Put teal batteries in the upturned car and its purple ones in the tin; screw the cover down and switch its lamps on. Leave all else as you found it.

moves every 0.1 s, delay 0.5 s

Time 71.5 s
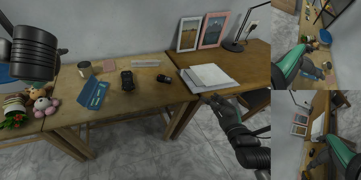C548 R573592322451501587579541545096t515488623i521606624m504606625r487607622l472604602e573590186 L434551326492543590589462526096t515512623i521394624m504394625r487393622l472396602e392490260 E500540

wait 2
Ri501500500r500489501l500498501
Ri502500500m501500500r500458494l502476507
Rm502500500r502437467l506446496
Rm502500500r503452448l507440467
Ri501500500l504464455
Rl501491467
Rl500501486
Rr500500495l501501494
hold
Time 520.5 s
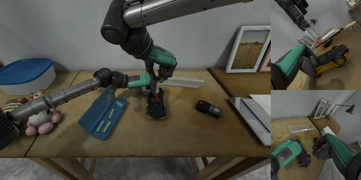C542 R517558331508600503593491536002t514539624i524557626m506554625r490543556l478541552e558493275 L519591343559581504420559496000t521456580i517450625m506456574r490460566l478461560e412558285 E505525

R502502477516503502500
R501502486510508502500
R500502497503509501500e494499500
hold
R500501507494502500500
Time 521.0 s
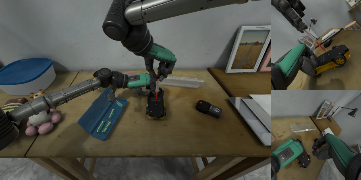C542 R517558332508600502591492541001t514539624i524557626m506554625r490543556l478541552e559494275 L519591343559581504420559495000t521456580i517450625m506456574r490460566l478461560e413558285 E505525

R499501520485500499500
R499501523483499499500
R499502514489496499500
R500502500499495500500 Li499497500
R501501490507496501500
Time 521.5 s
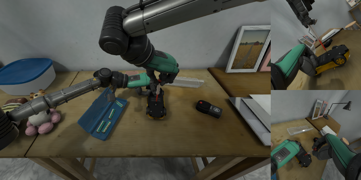C542 R517558327508598516594487531002t515539624i524557626m506554625r490543556l478541552e561490272 L519591343559580504420559495000t521456580i517450625m506456574r490460566l478461560e413558285 E505525

R502501489508499501500
R501501494505500501500
hold
R500501500
hold
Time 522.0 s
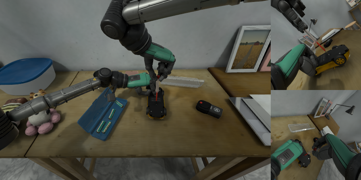C542 R517558332509600500593492536002t515539624i524557626m506554625r490543556l478541552e557495276 L519591343559580504420559495000t521456580i517450625m506456574r490460566l478461560e413558284 E505525

hold
R500501500500494500500e503496497
R500501500500487500500
R501501499500478500500
R502501499500471500500
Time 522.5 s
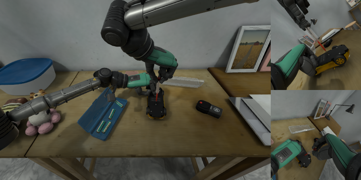C542 R517558330508599508593490536002t515539624i524557626m506554625r490543556l478541552e560493274 L519591343559580504420559495000t521456580i517449625m506456574r490460566l478461560e413558285 E505525

R502501499500463500500e537495487
R502501500500456500500
R502501499500450500500e554505480
R503501499500447501500
R503501500500445501500e558520476
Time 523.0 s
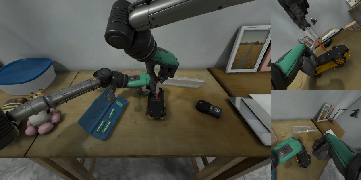C542 R517558330507599509586490550002t515539624i524557626m506554625r490543556l478541552e564491272 L519591343559580504420559495000t521456580i517449625m506456574r490460566l478461560e413558285 E505525

R503501501500445501500
R502501501500449500500
R502501501501454501500e529525488
R502501502501457501500
R502501503500458501500e515534503
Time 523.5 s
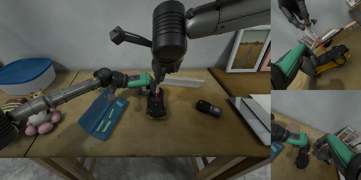C542 R517558330499599511527490596002t515539624i524557626m506554625r490543556l478541552e586492264 L519591343559580504420559495000t521456580i517449625m506456574r490460566l478461560e412558285 E505525

R501501503500458501500e509545512 Le501501501
R501501503500455501500e500552520
R502501503500450501500
R501501503500448501500
R500501503500450501500
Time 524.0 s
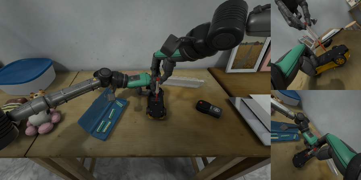C542 R518559330492599506447490584002t515539624i524557626m506554625r490543556l478541552e604504257 L519591343559581504420559496000t521456580i517450625m506456574r490460566l478461560e412558285 E505525

R499501503500456501500
R499501502499462500500t501509497
R499501501500471500500e469500519
R499501500500478500500 Li500498500
R500501501500487500500
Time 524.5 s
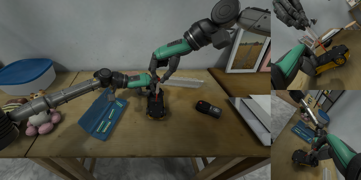C542 R518559331490599498403490520002t515539624i524557626m506554625r490543556l478541552e601524267 L519591343559581504420559495000t521456580i517450625m506456574r490460566l478461560e412558285 E505525

hold
hold
R501501500
Li499498500
R501500500
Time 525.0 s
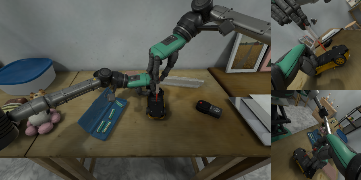C542 R518558331492599492408489462002t515539624i524557626m506554625r490543556l478541552e586526278 L519591343559581504420559495000t521456580i517450625m506456574r490460566l478461560e413558285 E505525

R500499501
R500498501500501500500
R500497500500508500500
R501497500500516500500
R502498499500525500500
R502500499500534500500e535495478
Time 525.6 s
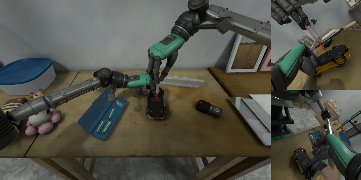C542 R518558331492599492410489458002t515539624i524557626m506554625r490543556l478541552e584526279 L519591343559581504420559495000t521456580i517450625m506456574r490460566l478461560e412558285 E505525

R501500498500543500500
R501499498500549500500
R500499497501549500500e530478469 Li499497500
R499499497501547500500
R499499498501546501500e510469481
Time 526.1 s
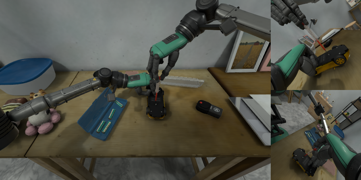C542 R518558331491599494402490482002t515539624i524557626m506554625r490543556l478541552e590526276 L519591343559580504420559495000t521456580i517450625m506456574r490460566l478461560e412558285 E505525

R498499498500545501500
R499499498500544500500
R498500498500546499500e482468503
R498500500501548499500
R497500500501551499500e463470517
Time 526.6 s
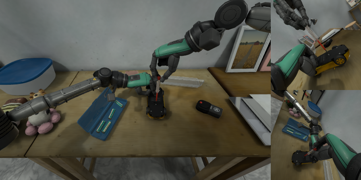C542 R518557330490600502420491559002t515539624i524557626m506554625r490543556l478541552e606518261 L519591343559580504420559495000t521456580i517450625m506456574r490460566l478461560e412558285 E505525

R497500500500556499500
R498499501500560498500e439476527
R497499501500558498500
R497499501500554497500e439491522
R498500501500546498500
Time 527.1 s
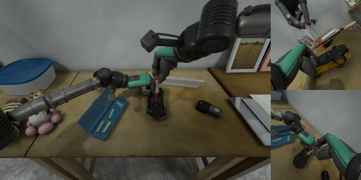C542 R518558330494599509486490599002t515539624i524557626m506554625r490543556l478541552e601504260 L519591343559581504420559496000t521456580i517450625m506456574r490460566l478461560e412558285 E505525

R498500501500538498500
R499501500499528499500
R499500500500519499500
R500500500500510499500
hold
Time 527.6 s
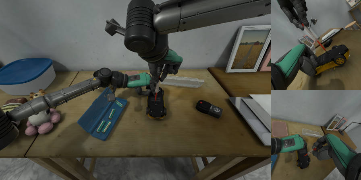C542 R517558330504599510573490568002t515539624i524557626m506554625r490543556l478541552e575495272 L519591343559581504420559495000t521456580i517449625m506456574r490460566l478461560e413558285 E505525

hold
R500500500500498500500
R501500499501497500500
R501500499502496499500e503496497
R501500499
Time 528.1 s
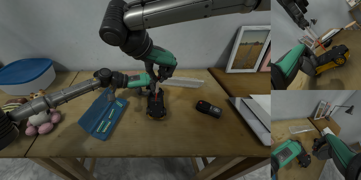C542 R517558330509599508592489537002t515539624i524557626m506554625r490543556l478541552e562497277 L519591343559581504420559495000t521456580i517449625m506456574r490460566l478461560e413558285 E505525

R500500499501498500500
hold
hold
R501500501
hold
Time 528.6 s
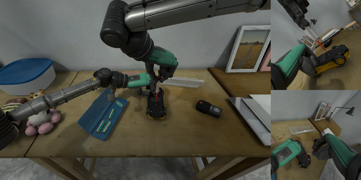C542 R517558330509599510591487540002t515539624i524557626m506554625r490543556l478541552e563496276 L519591343559581504420559495000t521456580i517449625m506456574r490460566l478461560e412557285 E505525

Li500498500
hold
hold
R501500500
hold
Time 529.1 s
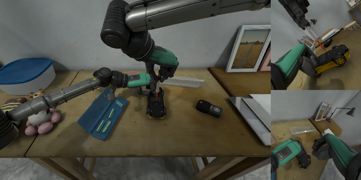C542 R517557330509599510590488541002t515539624i524557626m506554625r490543556l478541552e563496275 L519591343559581504420559495000t521456580i517449625m506456574r490460566l478461560e412557285 E505525

Li499498500
R500501500
hold
R500502500
R500502500
hold
R500502500
hold
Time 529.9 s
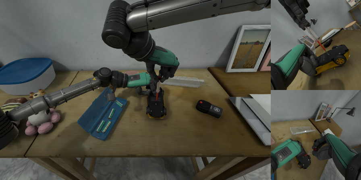C542 R517558330509599510590488541002t515539624i524557626m506554625r490543556l478541552e563496275 L519591343559581504420559495000t521456580i517450625m506456574r490460566l478461560e412557285 E505525

hold
R499502506495500499500
R498502512491500498500
R498502511492503499500
R499502505496505499500
R500502500
R501502497501502500500
R503502487510500502500e512491494
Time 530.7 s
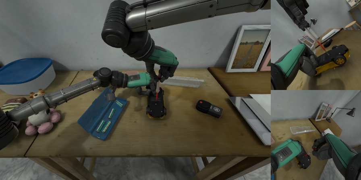C542 R517558331510599507590488541002t515539624i524557626m506554625r490543556l478541552e563496276 L519591343559581504420559495000t521456580i517450625m506456574r490460566l478461560e412558285 E505525

R504503478517499503500e519486490
R504503481514495502500
R502503491506491500500
R501502499501492499500
R500502503498496499500
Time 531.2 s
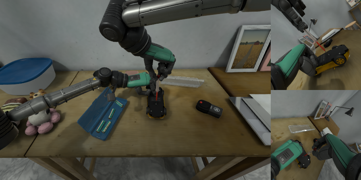C542 R517558332511599503592489537002t515539624i524557626m506554625r490543556l478541552e559498278 L519591343559581504420559495000t521456580i517450625m506456574r490460566l478461560e412557285 E505525

R498501513490499499500 Li499497500
R497501523482501498500
R497502520485506498500
R498502509493510498500
hold
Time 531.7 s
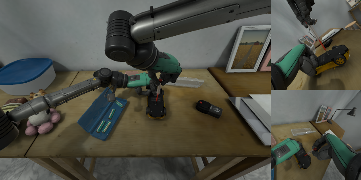C542 R518558327508598520588484544001t515539624i524557626m506554625r490543556l478541552e567494274 L519591343559580504420559495000t521456580i517450625m506456574r490460566l478461560e412558285 E505525

R501502498502503500500
R503502488510501502500
R504503478517500503500e520487490
R503503480514495502500e518486489
R502503491506490500500
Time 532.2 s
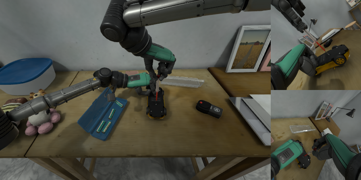C542 R517558333511599501592490539001t515539624i524557626m506554625r490543556l478541552e560498277 L519591343559580504420559495000t521456580i517449625m506456574r490460566l478461560e413558285 E505525

R501502499500492499500
R500502503498496499500
R498501513490499499500
R497501523483501498500
R498502519485503498500
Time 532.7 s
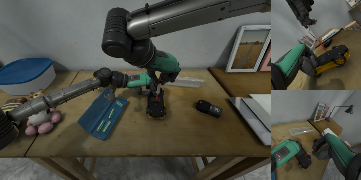C542 R518558327508598519591485539001t515539624i524557626m506554625r490543556l478541552e565494275 L519591343559581504420559496000t521456580i517449625m506456574r490460566l478461560e412558285 E505525

R499502508494505499500
R501502495503504500500 Li500498500
R502502488508502501500
R502502490507500501500
hold
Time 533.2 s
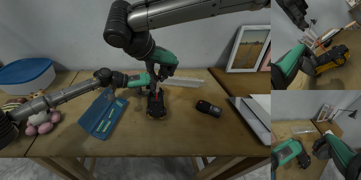C542 R517558332509599505589490545001t515539624i524557626m506554625r490543556l478541552e563496276 L519591343559581504420559495000t521456580i517449625m506456574r490460566l478461560e412558285 E505525

R500502500
hold
Li499498500
R500502503497500500500
R499502510493500499500
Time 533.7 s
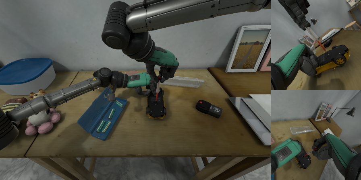C542 R517558330509599510590487541001t515539624i524557626m506554625r490543556l478541552e563496276 L519591343559581504420559496000t521456580i517450625m506456574r490460566l478461560e412558285 E505525

R498502512492499499500
R499502507494496499500
R500502502498495500500
hold
R501502493505499501500e506494496
R503503481514500502500e515487490
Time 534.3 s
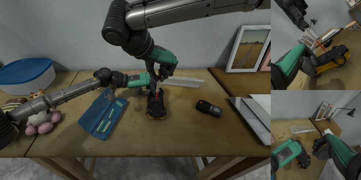C542 R517558332510599505590489542002t515539624i524557626m506554625r490543556l478541552e562497276 L519591343559581504420559495000t521456580i517450625m506456574r490460566l478461560e412558285 E505525

R503503477516503502500
R502503486510508502500
R500502497503509501500 Li499497500
hold
R499502507494502499500
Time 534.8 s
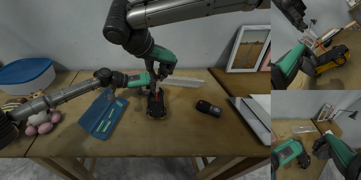C542 R517558331509599507588489546001t515539624i524557626m506554625r490543556l478541552e562497276 L519591343559580504420559495000t521456580i517450625m506456574r490460566l478461560e412558284 E505525

R499501519485501498500
R498502523483499498500
R498502514489496499500
R500502500499495500500
R502501490507497501500
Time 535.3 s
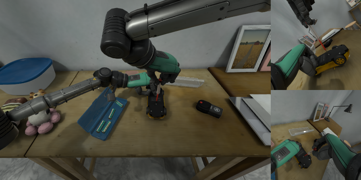C542 R517558327509598518592485536001t515539624i524557626m506554625r490543556l478541552e564494274 L519591343559580504420559495000t521456580i517449625m506456574r490460566l478461560e412557285 E505525

R502501489508499501500
R501502493505500501500
hold
hold
R501501501499494500500
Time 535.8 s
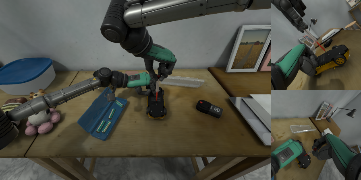C542 R517558332510599504590489541002t515539624i524557626m506554625r490543556l478541552e560497277 L519591343559581504420559495000t521456580i517449625m506456574r490460566l478461560e412557285 E505525

R501501500500487500500e509494495
R501501500500479500500
R501501499500472500500
R502501500499464500500
R503501500500457500500e547502483
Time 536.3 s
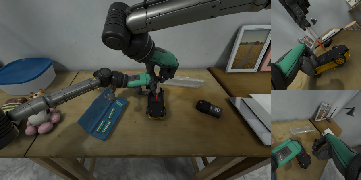C542 R517558330509599510590487541002t515539624i524557626m506554625r490543556l478541552e563496276 L519591343559581504420559495000t521456580i517449625m506456574r490460566l478461560e412558285 E505525

R503502500500451500500
R503502499500448500500e556513475 Li500498500
R503502500500446500500
R503501501500446500500e548525475
R502501502500450501500
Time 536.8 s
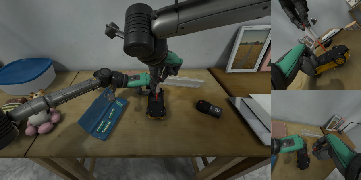C542 R517558330504599513562487577002t515539624i524557626m506554625r490543556l478541552e574494271 L519591343559580504420559495000t521456580i517449625m506456574r490460566l478461560e413558285 E505525

R502501502500454501500
R502501502501457501500e518523493 Li499498500
R502501503501458501500e512530502
R501501503501459501500e505540511
R501501504500455501500e496548520
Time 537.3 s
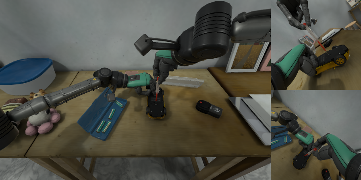C542 R518558330494599511478488597001t515539624i524557626m506554625r490543556l478541552e599501260 L519591343559581504420559495000t521456580i517450625m506456574r490460566l478461560e412558285 E505525

R502501504500451501500e484542527
R501501503499449501500e472528532
R499501502499451501500
R498501502500457501500
R499501502500464500500 Li499497500
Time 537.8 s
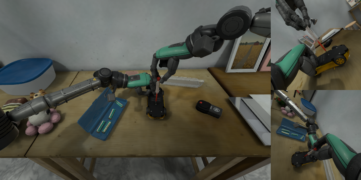C542 R518558330488599505419487557002t515539624i524557626m506554625r490543556l478541552e607515259 L519591343559581504420559495000t521456580i517450625m506456574r490460566l478461560e412558285 E505525

R500501501500472500500e468499519
R499501500499479500500
R499501500499488500500
hold
R501501501500499499500
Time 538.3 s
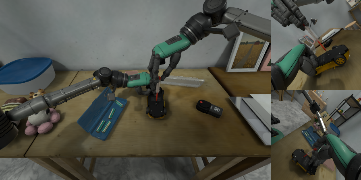C542 R519558331487599494403486481002t515539624i524557626m506554625r490543556l478541551e595528273 L519591343559581504420559495000t521456580i517450625m506456574r490460566l478461560e412557284 E505525

R501501500
hold
R500500500500500500500
R500499501
R501498500500503500500
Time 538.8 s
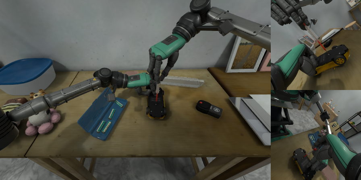C542 R518558331489599490410486458002t515539624i524557626m506554625r490543556l478541552e584528279 L519591343559581504420559495000t521456580i517450625m506456574r490460566l478461560e412558285 E505525

R501497500500509500500
R501497499500517500500
R501499499500526500500e530498483
R501500498500534500500
R502500498500543500500
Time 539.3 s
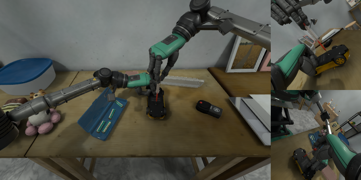C542 R518558331489599491410486458002t515539624i524557626m506554625r490543556l478541552e584528279 L519591343559581504420559495000t521456580i517450625m506456574r490460566l478461560e412558285 E505525

R501499497500548500500e538489467
R500499497500549501500e530476468
R499499497500547501500
R499499497500545501500
R499500497500544500500
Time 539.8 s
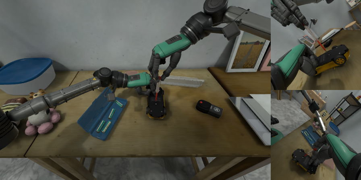C542 R519558331487599495401487497002t515539624i524557626m506554625r490543556l478541552e595527272 L519591343559580504420559495000t521456580i517450625m506456574r490460566l478461560e412557284 E505525

R498499498501544499500e493472497
R497499499501546499500e483468505
R497499500500549499500
R498500500500553499500
R497500501500557498500e448473529
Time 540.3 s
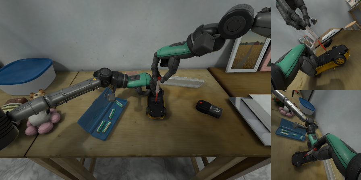C542 R519558330488599505430487571002t515539624i524557626m506554625r490543556l478541551e608518259 L519591343559581504420559495000t521456580i517450625m506456574r490460566l478461560e412558285 E505525

R497499502500559498500
R496499502500557497500
R497500501500551498500e440494524
R497500501500544498500e447493515
R499500501499535498500e455490507
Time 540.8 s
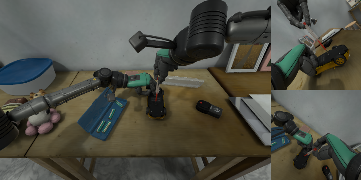C542 R518558330496599512506488599002t515539624i524557626m506554625r490543556l478541552e599505262 L519591343559581504420559495000t521456580i517450625m506456574r490460566l478461560e412558285 E505525

R499499501499526498500
R499499501500517499500
R500501500500509499500
R500500500
hold
